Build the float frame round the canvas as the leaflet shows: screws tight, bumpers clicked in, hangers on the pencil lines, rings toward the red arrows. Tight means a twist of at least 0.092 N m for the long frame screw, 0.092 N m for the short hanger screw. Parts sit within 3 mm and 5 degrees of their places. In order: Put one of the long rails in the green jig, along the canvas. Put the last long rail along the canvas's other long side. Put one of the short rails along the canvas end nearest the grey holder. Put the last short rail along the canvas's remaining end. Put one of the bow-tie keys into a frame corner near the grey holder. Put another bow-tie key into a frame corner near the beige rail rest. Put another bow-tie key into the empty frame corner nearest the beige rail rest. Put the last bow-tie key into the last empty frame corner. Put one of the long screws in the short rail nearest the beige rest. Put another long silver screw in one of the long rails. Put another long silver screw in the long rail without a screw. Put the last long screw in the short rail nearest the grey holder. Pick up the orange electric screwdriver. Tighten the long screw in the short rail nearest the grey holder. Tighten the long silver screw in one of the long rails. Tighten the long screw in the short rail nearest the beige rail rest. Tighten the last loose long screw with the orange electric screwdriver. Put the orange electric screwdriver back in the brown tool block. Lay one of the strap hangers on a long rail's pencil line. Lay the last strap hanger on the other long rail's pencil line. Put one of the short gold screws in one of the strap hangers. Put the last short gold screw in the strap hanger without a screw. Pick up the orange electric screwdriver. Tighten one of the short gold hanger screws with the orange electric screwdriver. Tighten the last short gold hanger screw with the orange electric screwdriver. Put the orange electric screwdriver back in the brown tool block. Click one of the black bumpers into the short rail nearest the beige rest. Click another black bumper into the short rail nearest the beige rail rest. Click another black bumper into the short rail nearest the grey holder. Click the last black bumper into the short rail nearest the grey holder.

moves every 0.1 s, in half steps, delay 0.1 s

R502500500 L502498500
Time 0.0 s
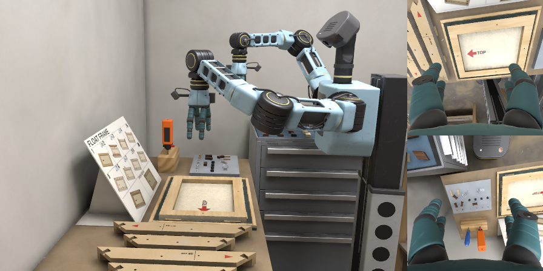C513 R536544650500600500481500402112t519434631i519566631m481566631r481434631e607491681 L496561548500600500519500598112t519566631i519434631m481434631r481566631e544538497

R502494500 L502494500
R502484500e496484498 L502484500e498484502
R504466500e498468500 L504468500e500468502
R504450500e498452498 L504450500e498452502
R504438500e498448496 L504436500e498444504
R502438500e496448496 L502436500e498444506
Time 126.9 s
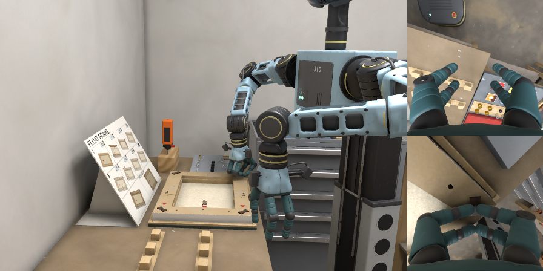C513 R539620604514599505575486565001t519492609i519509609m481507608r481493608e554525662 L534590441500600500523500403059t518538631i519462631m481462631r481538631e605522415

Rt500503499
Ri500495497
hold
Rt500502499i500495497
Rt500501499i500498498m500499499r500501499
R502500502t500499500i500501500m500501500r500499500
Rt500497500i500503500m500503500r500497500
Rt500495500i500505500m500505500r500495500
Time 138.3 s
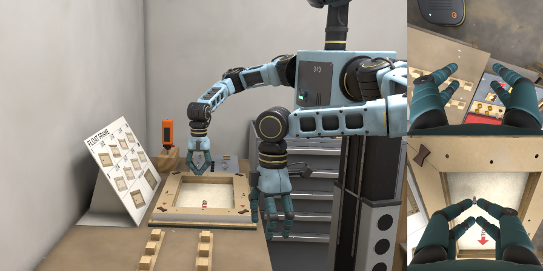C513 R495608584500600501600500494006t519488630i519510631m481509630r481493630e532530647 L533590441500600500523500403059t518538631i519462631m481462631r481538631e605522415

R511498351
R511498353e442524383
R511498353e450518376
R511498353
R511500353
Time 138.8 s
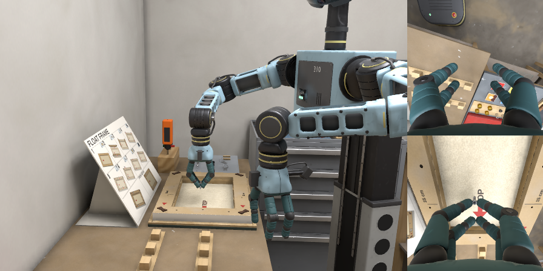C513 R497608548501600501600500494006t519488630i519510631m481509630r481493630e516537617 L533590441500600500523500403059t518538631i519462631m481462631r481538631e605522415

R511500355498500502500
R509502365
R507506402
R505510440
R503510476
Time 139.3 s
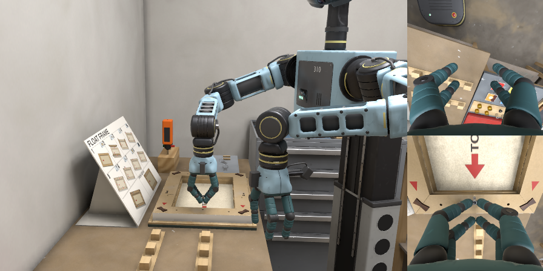C513 R499608521501600501600500494006t519488630i519510631m481509630r481493630e515540595 L534590440500600500523500403059t518538631i519462631m481462631r481538631e605522415

hold
hold
hold
hold
hold
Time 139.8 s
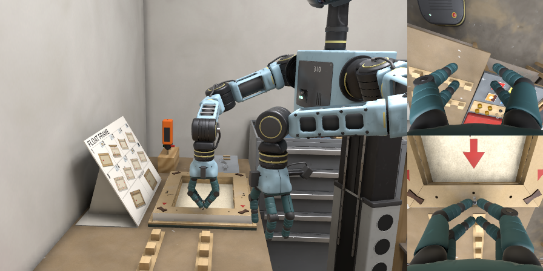C513 R499609518500600501600500494006t519488630i519510631m481509630r481493630e515541592 L533590441500600500523500403059t518538631i519462631m481462631r481538631e605522415

hold
R500498504
R500498506
hold
hold
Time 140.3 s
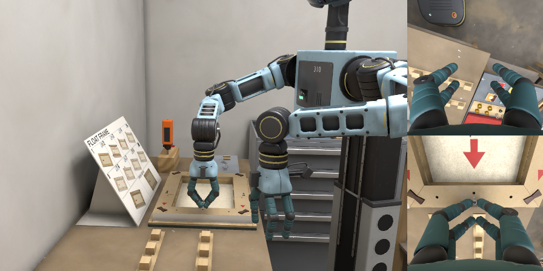C513 R499609518500600500600500494006t519488630i519510631m481509630r481493630e515541592 L534590441500600500523500403059t518538631i519462631m481462631r481538631e605522415

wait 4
R498502506500500496500
R496504510500500490500
R497508512
R498510508502500494500
R500512506
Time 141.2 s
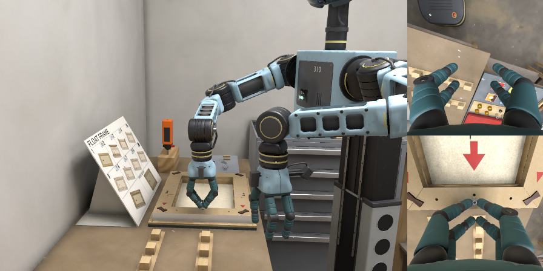C513 R498610519504600500600496494006t519488630i519510631m481509630r481493630e515541592 L534590441500600500523500403059t518538631i519462631m481462631r481538631e605522415

R500514502
R502516502
R502514502
R502510504
R500506504
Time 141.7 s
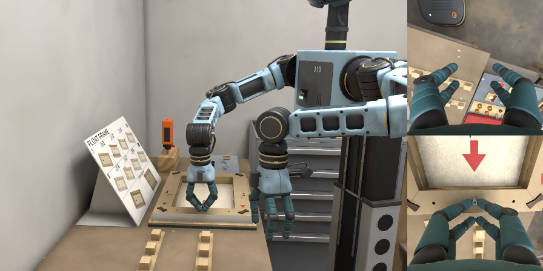C513 R498613520505600501600495494006t519488630i519510631m481509630r481493630e516542591 L534590441500600500523500403059t518538631i519462631m481462631r481538631e605522415

hold
hold
hold
Rt500501500
Ri500499500
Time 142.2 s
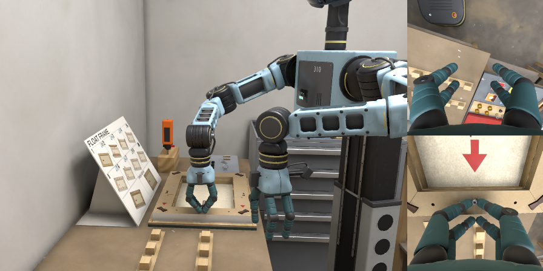C513 R498614520505600501600495494006t519488630i519510631m481509630r481493630e516543591 L534590441500600500523500403059t518538631i519462631m481462631r481538631e605522415

Rt500499500i500501500m500501500r500499500
Rt500497500i500503500m500504500r500496500
Rt500496500i500504500
Rt500498500i500504500m500504500r500496500
Ri500503500r500496501
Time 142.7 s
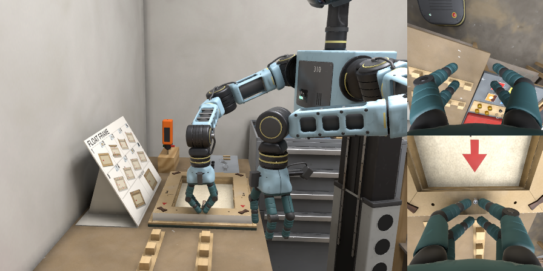C513 R498614520505600501600495494011t519486631i519513631m481512630r481490630e516543591 L534590441500600500523500403059t518538631i519462631m481462631r481538631e605522415

Rm500502501r500496501
Rm500502501r500496501
Rt500499501m500502501
Rt500499500
hold
Rm500501500
hold
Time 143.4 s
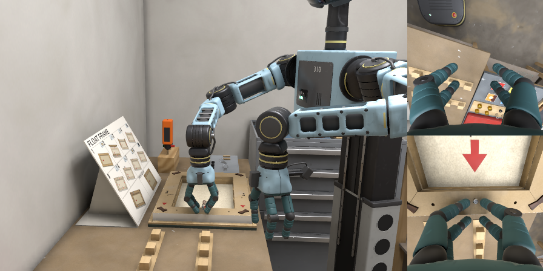C513 R498614520505600501600495494016t519484631i519516632m481516631r481485631e516543591 L534590441500600500523500403059t518538631i519462631m481462631r481538631e605522415

hold
R502476506
R503458518
R499458560
R497476608498500502500
R495492646
R496500660
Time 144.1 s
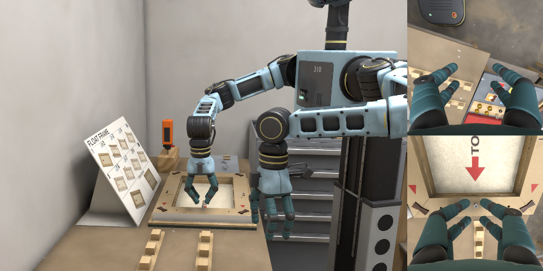C513 R498609528504600501600496494016t519484631i519516632m481516631r481485631e515540601 L534590440500600500523500403059t518538631i519462631m481462631r481538631e605522415

R496502662
R496502660502500500500
R496502660
R496502660
R496502662500500500500
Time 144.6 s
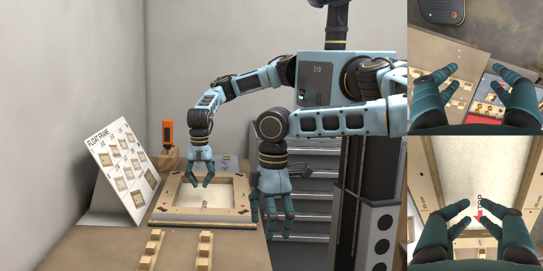C513 R497609562503600500600497494016t519484631i519516632m481516631r481485631e522536632 L534590441500600500523500403059t518538631i519462631m481462631r481538631e605522415

R496502662
R496502662500500502500
R498502660
R498502658
R496502658
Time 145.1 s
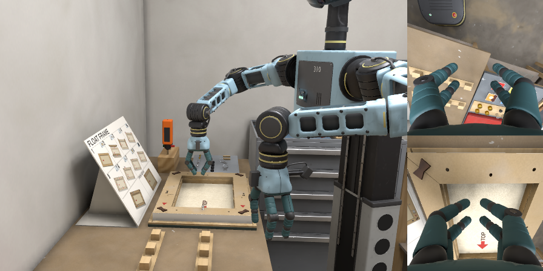C513 R495609596502600499600498494016t519484631i519516632m481516631r481485631e539528654 L534590441500600500523500403059t518538631i519462631m481462631r481538631e605522415

R496502658502502502500
R496502656
R497512644500500502500
R498522626500500502500
R500528586
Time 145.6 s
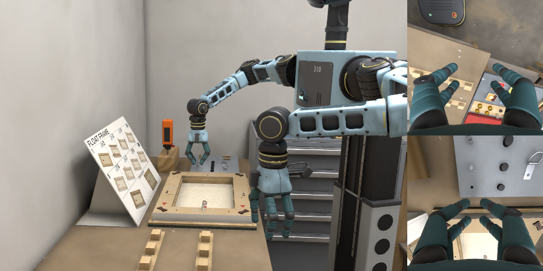C513 R494610630501600499600499493016t519484631i519516632m481516631r481485631e554521663 L534590441500600500523500403059t518538631i519462631m481462631r481538631e605522415

R500528544
R501518514
hold
hold
hold
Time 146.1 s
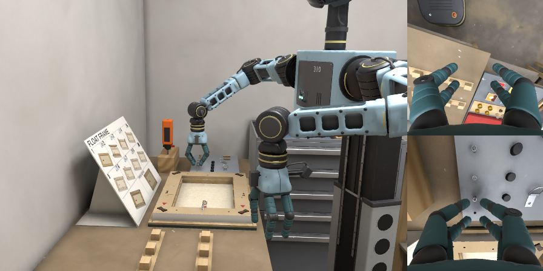C513 R494615641500600499600500493016t519484631i519516632m481516631r481485631e556520663 L533590441500600500523500403059t518538631i519462631m481462631r481538631e605522415

R502500500
hold
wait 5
R502498498
hold
hold
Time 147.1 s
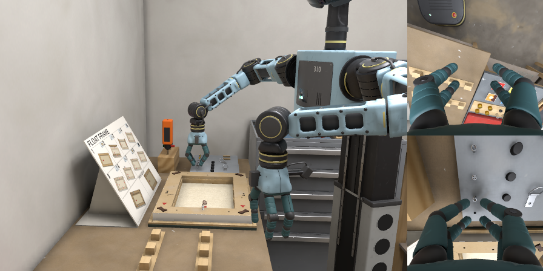C513 R494615641500600500600500493016t519484631i519516632m481516631r481485631e556521663 L533590441500600500523500403059t518538631i519462631m481462631r481538631e605522415

hold
R502506498
R502514498
R502520498502500502500
R502520498
R502516500
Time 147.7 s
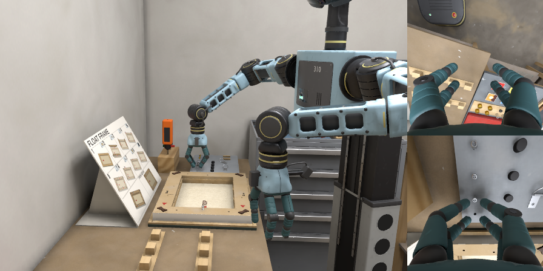C513 R494618641500600500600500494016t519484631i519516632m481516631r481485631e555521663 L533590441500600500523500403059t518538631i519462631m481462631r481538631e605522415

R502510500500500500500
hold
hold
hold
Rt500504500i500494499m500495500r500504500
hold
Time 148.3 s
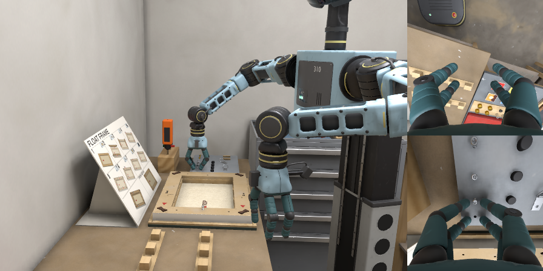C513 R494620641500600500600500494014t519485631i519515631m481515631r481485631e554522662 L533590441500600500523500403059t518538631i519462631m481462631r481538631e605522415

Rt500504500m500495500r500504500
Rt500501500m500498500r500501500
Rt500501500i500497499m500497499r500503499
Rt500502499i500497499
hold
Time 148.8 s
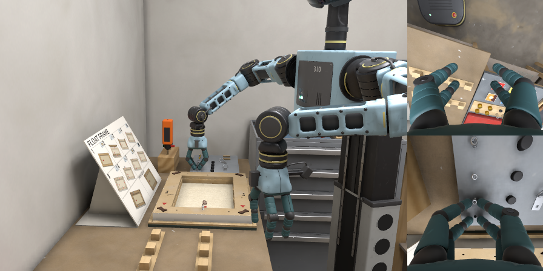C513 R494620641500600500600500494006t519488631i519510631m481510630r481490630e554522662 L533590441500600500523500403059t518538631i519462631m481462631r481538631e605522415

hold
Rt500501500
hold
hold
hold
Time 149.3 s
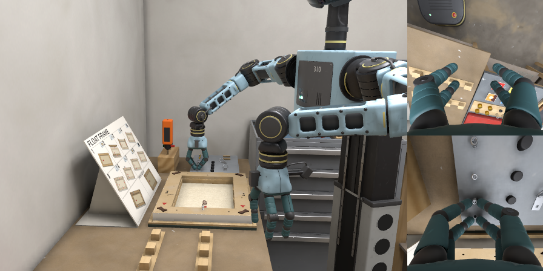C513 R494620641500600500600500494006t519488631i519510631m481509630r481491630e554522662 L533590441500600500523500403059t518538631i519462631m481462631r481538631e605522415

Rt500501500i500499500
Rt500500499i500501500
Rt500498500i500502500m500502500r500498500
Rt500496500i500503500m500504500r500496500
hold
Rt500498500i500503500m500504500r500496500
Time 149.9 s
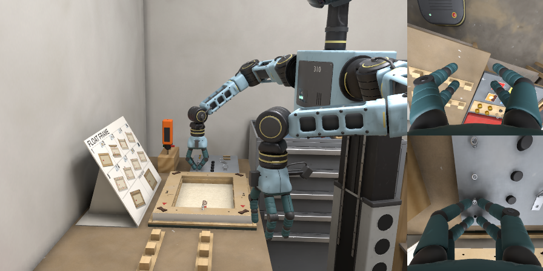C513 R494620641500600500600500494010t519486631i519512631m481510630r481489630e554522662 L533590441500600500523500403059t518538631i519462631m481462631r481538631e605522415

Rm500503501r500497501
Ri500502500m500503501r500497501
hold
hold
hold
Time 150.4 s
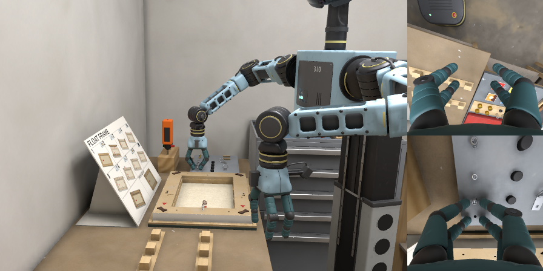C513 R494620641500600500600500494015t519484631i519515631m481515631r481485631e554522662 L533590441500600500523500403059t518538631i519462631m481462631r481538631e605522415

hold
Rt500504500i500496500m500495500r500504500
hold
Rt500504500i500496500r500504500
Rt500501500m500497499
Rt500501500i500497499m500497499r500503499
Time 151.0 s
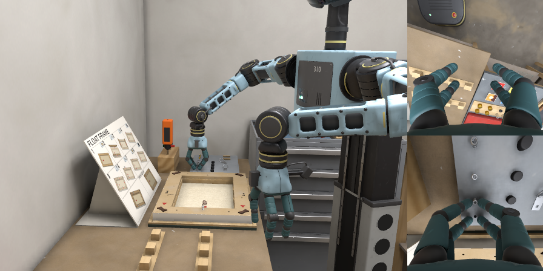C513 R494620641500600500600500494007t519488631i519512631m481511631r481488631e554522662 L533590441500600500523500403059t518538631i519462631m481462631r481538631e605522415

Rt500501500i500497499m500497499
hold
Rt500502499
Rr500501500
Rm500499500
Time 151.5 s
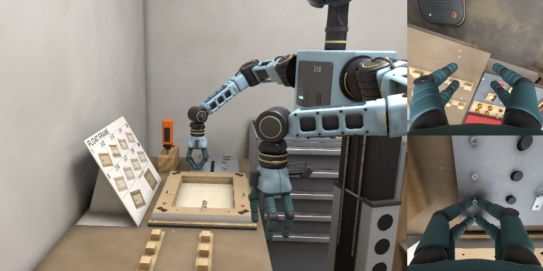C513 R494620641500600500600500494006t519489631i519511631m481508630r481491630e554522662 L533590441500600500523500403059t518538631i519462631m481462631r481538631e605522415

hold
hold
Rt500501500i500499500
Rt500500501i500499500
Rt500498500i500502500m500503500r500497500
hold
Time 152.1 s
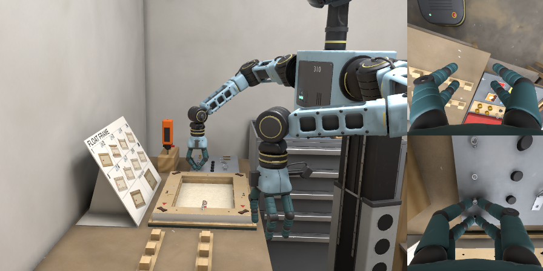C513 R494620641500600500600500494007t519489631i519511631m481507630r481491630e554522662 L533590441500600500523500403059t518538631i519462631m481462631r481538631e605522415

hold
Ri500501500m500504500r500498500
Rt500499500i500501500r500498500
Ri500501500m500504501r500498501
Ri500501500r500498501
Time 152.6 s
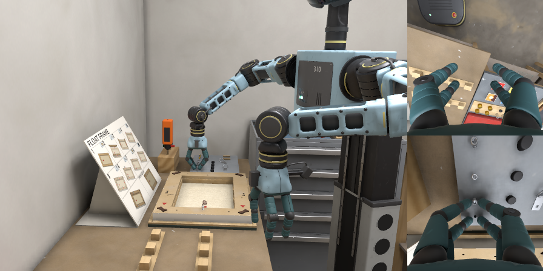C513 R494620641500600500600500494010t519487630i519513631m481512630r481488630e554522662 L533590441500600500523500403059t518538631i519462631m481462631r481538631e605522415

R502500502
hold
hold
R502498502
hold
hold
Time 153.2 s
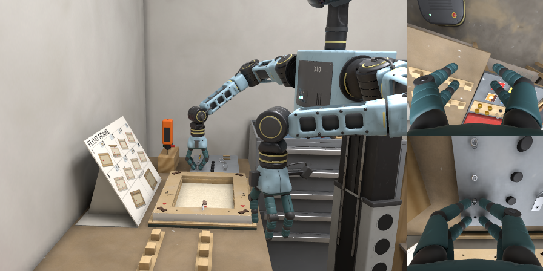C513 R494620641500600500600500494012t519486631i519514631m481514631r481486631e554522663 L533590441500600500523500403059t518538631i519462631m481462631r481538631e605522415

hold
Rt500504500i500496500m500496500r500504500
Rt500501500i500497499m500497499r500503499
Rt500503500i500497500m500496500r500503500
Rt500501500i500497499m500497499r500503499
hold
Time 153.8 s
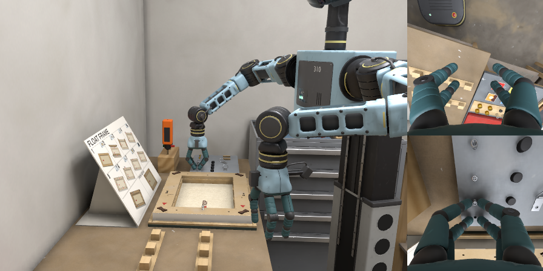C513 R494620641500600500600500494007t519488631i519512631m481511631r481489631e554522663 L533590441500600500523500403059t518538631i519462631m481462631r481538631e605522415

Rt500501499i500497499m500498499r500502499
hold
hold
Rt500502500
hold
